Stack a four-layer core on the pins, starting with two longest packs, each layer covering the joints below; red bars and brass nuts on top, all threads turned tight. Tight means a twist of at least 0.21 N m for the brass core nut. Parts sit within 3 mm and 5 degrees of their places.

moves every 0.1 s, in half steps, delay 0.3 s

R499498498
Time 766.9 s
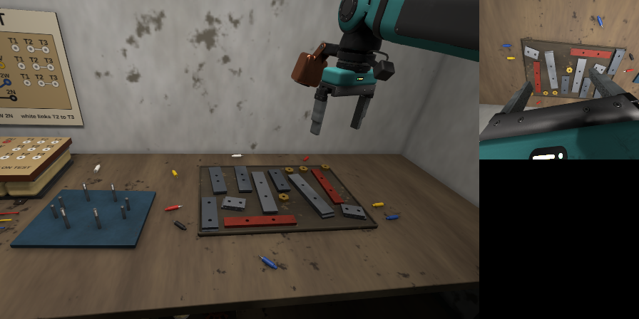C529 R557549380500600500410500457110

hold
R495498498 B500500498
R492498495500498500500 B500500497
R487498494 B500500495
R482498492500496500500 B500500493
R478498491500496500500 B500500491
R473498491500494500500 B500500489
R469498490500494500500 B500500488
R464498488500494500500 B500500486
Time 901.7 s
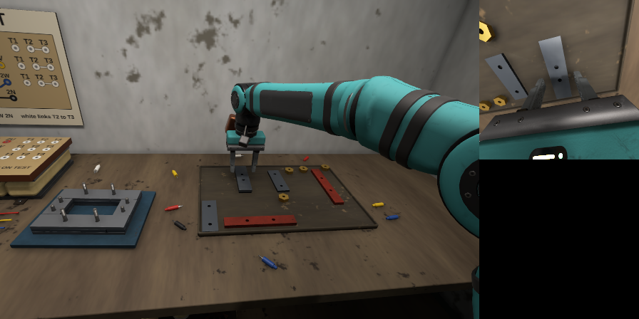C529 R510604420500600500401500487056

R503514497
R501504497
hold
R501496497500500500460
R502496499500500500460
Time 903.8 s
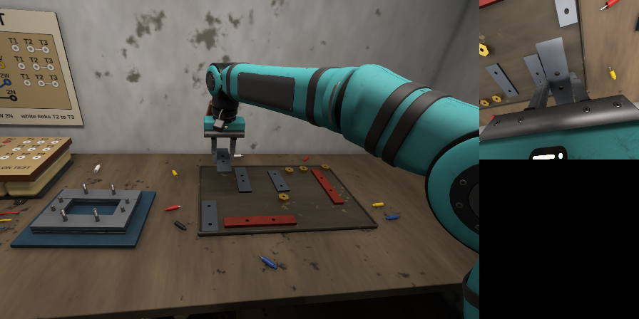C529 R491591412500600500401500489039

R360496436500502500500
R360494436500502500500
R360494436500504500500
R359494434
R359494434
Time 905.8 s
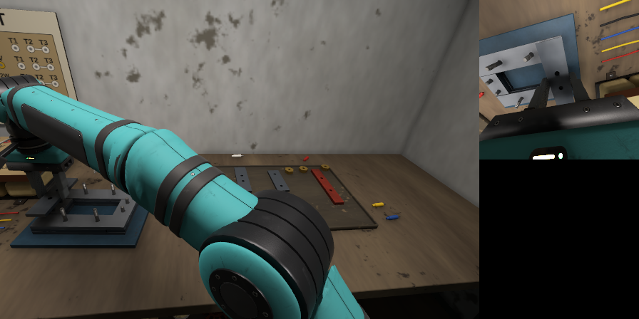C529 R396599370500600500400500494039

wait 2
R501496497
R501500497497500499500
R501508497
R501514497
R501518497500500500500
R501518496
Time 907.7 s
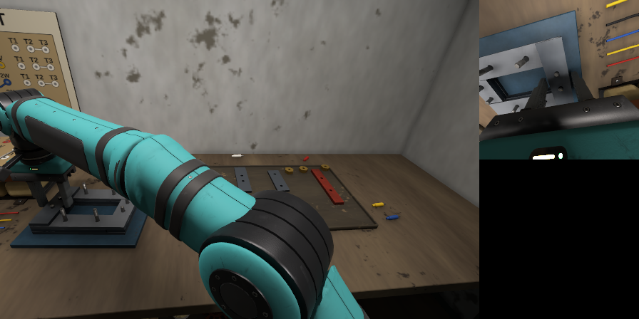C529 R395605369500600500400500494055

R501486497
R504474499
R514448503
R529428511
R562426524
R595440538501498502500
R622464549
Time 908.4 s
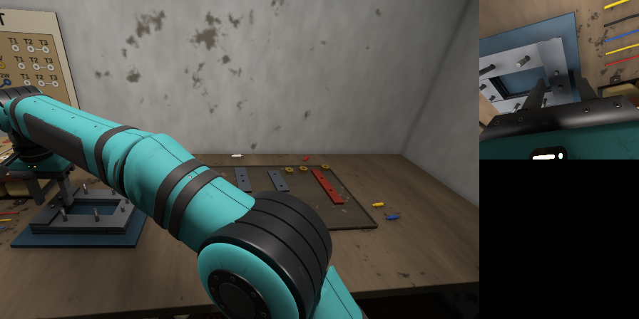C529 R396603369501600500400501494055

R635482555
R638496556500498500500
R638502556
R638504556
R638504558502498499500
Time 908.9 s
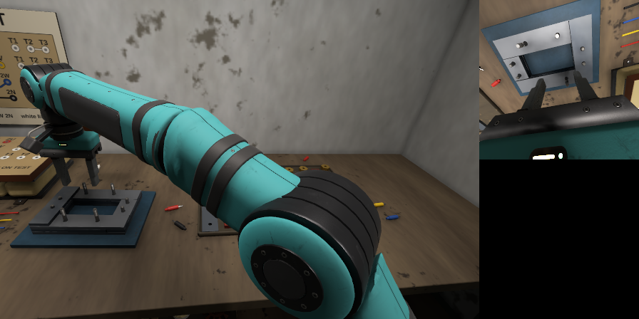C529 R413593377500600500400500494055

R638504558
R638504558502496499500
R639504556
R639506556
R639504556
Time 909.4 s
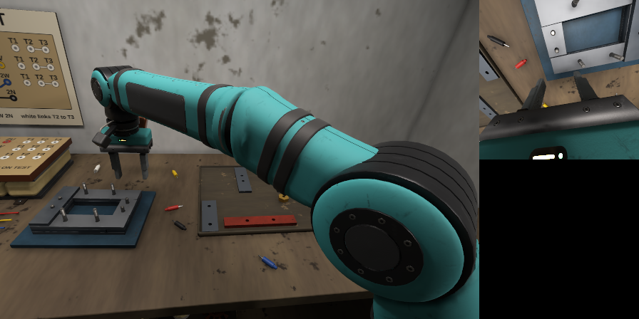C529 R439594389500600500400500492055

R638506558500498500500
R638504558
R638506558
R638504556501498497500
R638504556
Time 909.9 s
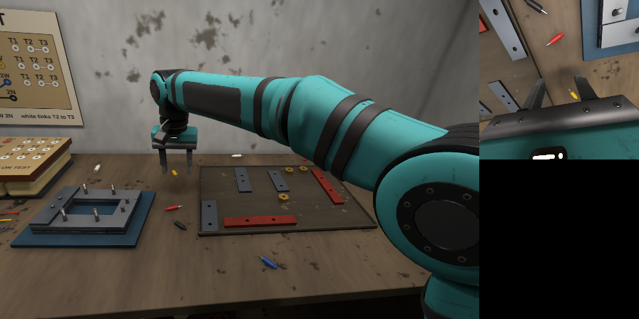C529 R465595400499600500400499491055

R638510556501496497500
R635514555
R622528549
R600538540
R567542527
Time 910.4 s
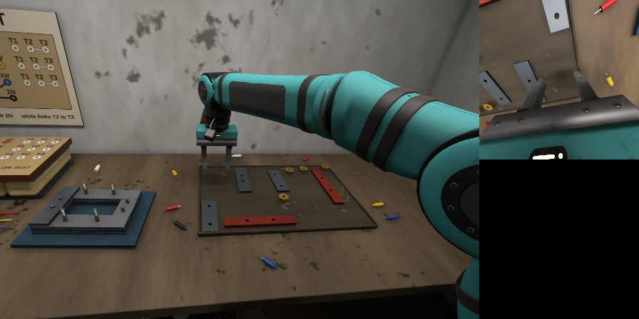C529 R492597412500600500401500489055

R539536513
R517520505
hold
R504500499
hold
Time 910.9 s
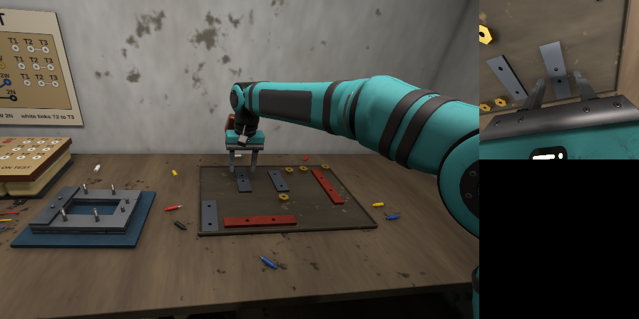C529 R510604420500600500401500488055

hold
R501502504500498500500
R502512506
R501528508
R503540508
R501538504
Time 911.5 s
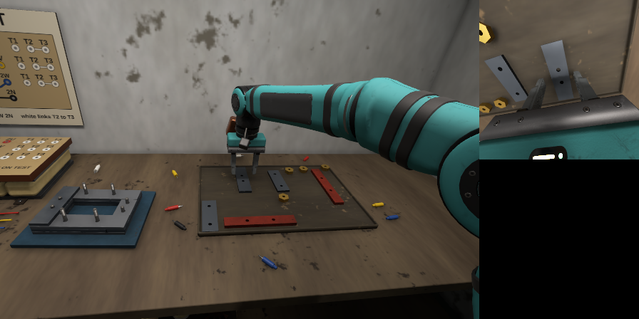C529 R511606420500600500401500488055

R503528501
R502516499
R502506499501500502500
hold
R501496497501500502460
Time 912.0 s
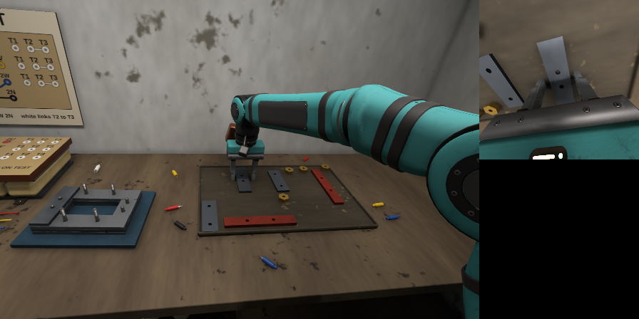C529 R511613422500600500401500487055

R501496497500500500460
R501496497500500500460
R501496497500500500490
R501494497500500500490
R501486497500500500490
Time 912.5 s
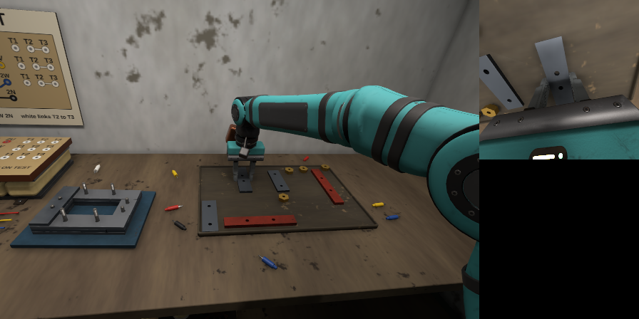C529 R511614422500600500401500487039

R501474497
R499446498
R495418493
R479394482
R457386469
R428402450500502500500
R406428436
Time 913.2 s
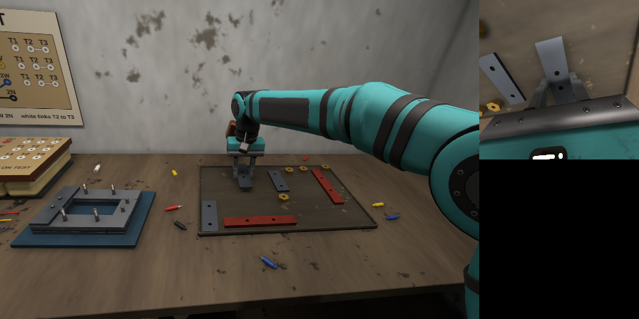C529 R510608422500600500401500487039

R392458425
R384478421500502500500
R381488418501504502500
R381492418
R381494418501504502500
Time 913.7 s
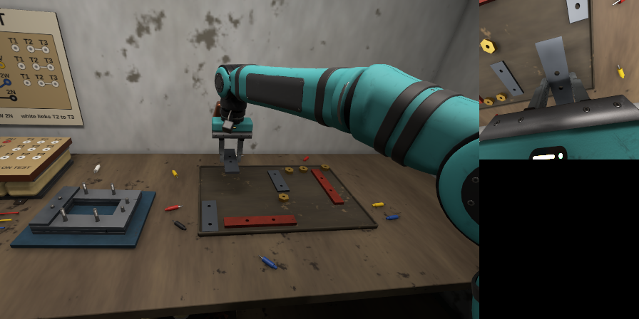C529 R497592413500600500401500488039

R381494418
R381496418498504501500
R381496418
R381496418498504501500
R381494418
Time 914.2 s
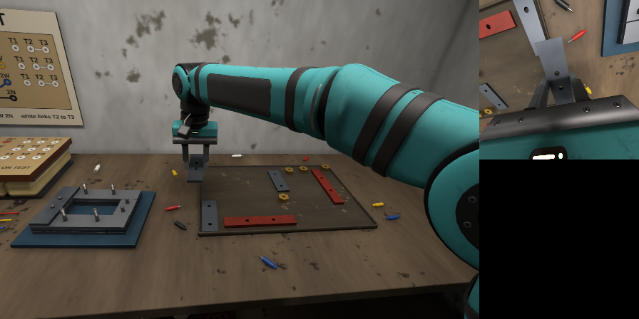C529 R474591397500600501400500491039

R381496418501504502500
R386504420
R403524431
R425540446500502500500
R454546468
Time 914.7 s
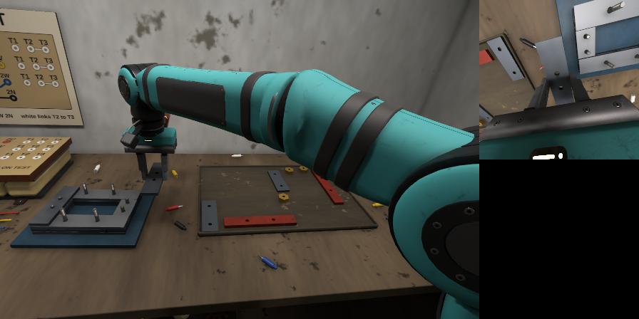C529 R450591382500600500400500493039

R479538484
R493522494
hold
hold
R501496497
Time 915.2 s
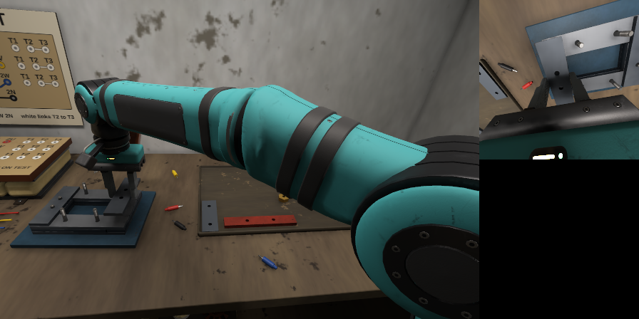C529 R436598372500600500400500494039

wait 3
R504498499
R504502499
R504510499
R502516499
R502520499
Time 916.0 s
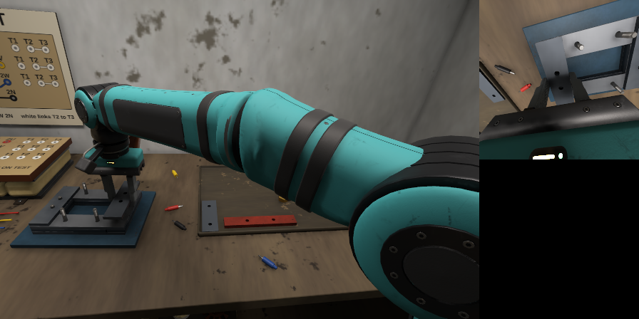C529 R436600372500600500400500494039

R504518499
R504516499
R503510497
hold
R503500497
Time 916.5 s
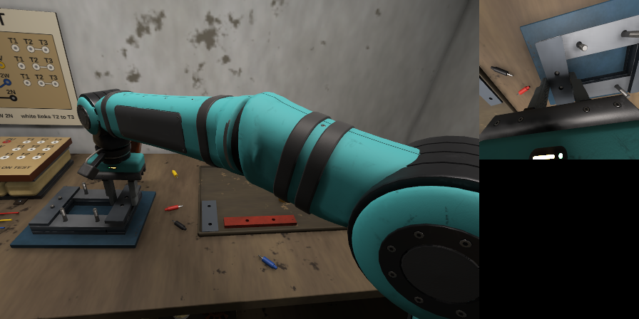C529 R436603372500600500400500494040

hold
hold
R504498499500500500516
hold
hold
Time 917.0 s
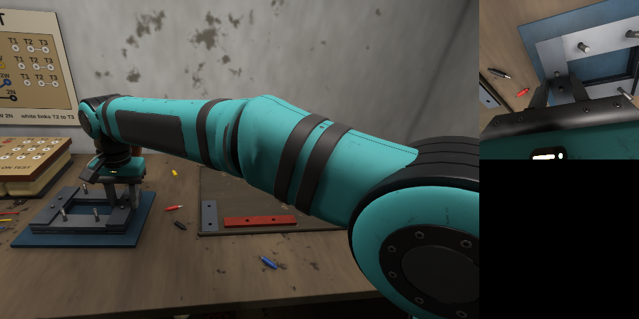C529 R436605372500600500400500494039

hold
R501494497
R501484497
R506464498
R515438499
R541428502500498500500
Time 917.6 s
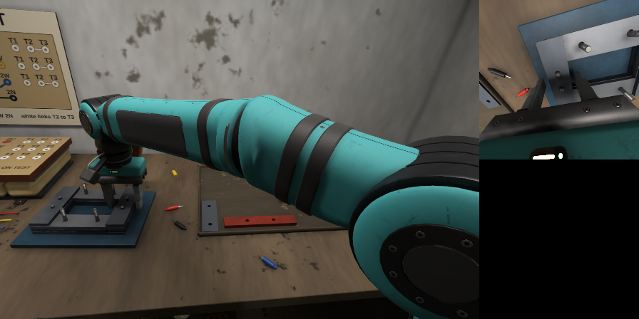C529 R436605372500600500400500494055

R579434505501496502500
R612458508500494500500
R632480511
R641500512500494500460
R643512512500494500500
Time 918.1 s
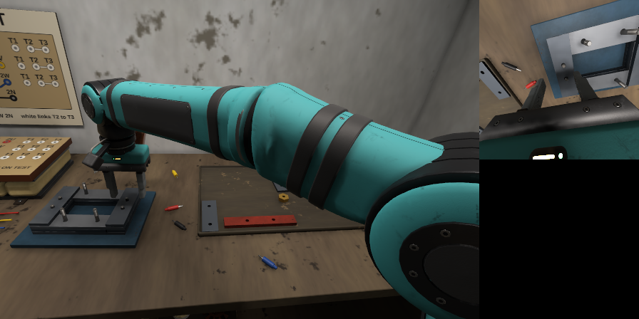C529 R441596372500600500400500494055

R643518512500494500500
R640524511500494500500
R629532510
R612544508501496497500
R583546506501496497500
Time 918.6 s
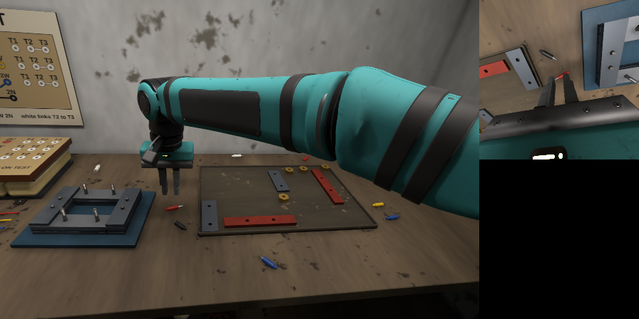C529 R467596375499600500401499490015

R549542501
R523528500
hold
R504504499500500500500
hold
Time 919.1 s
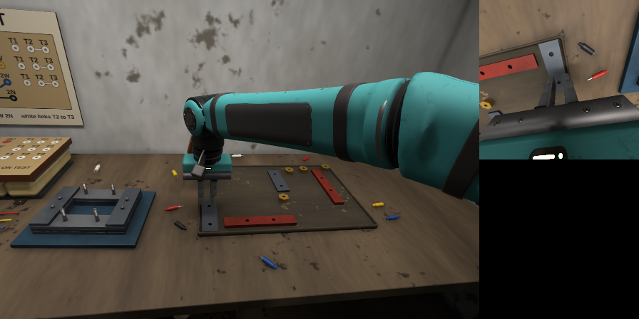C529 R487604377500600500401500487015

hold
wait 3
R502502495
R504510492
R502524489
R502536489
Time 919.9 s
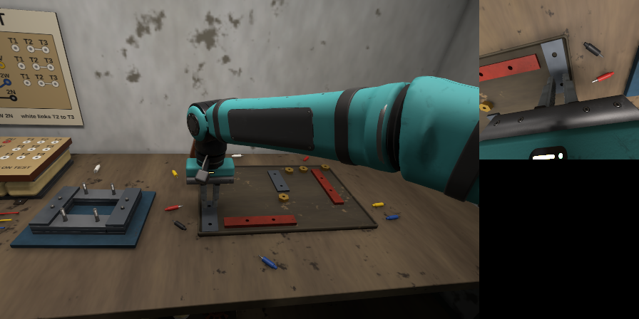C529 R488606377500600500401500486015

R501536491
R504528494
R508514497
R515506499
R519506499
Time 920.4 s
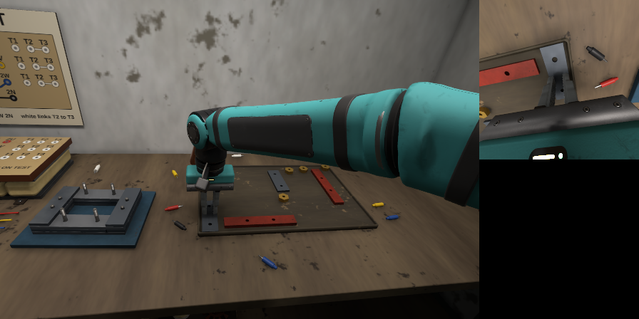C529 R488611376500600500401500486015

R522506501
R522506501
R522504501
R517500500
R510494498
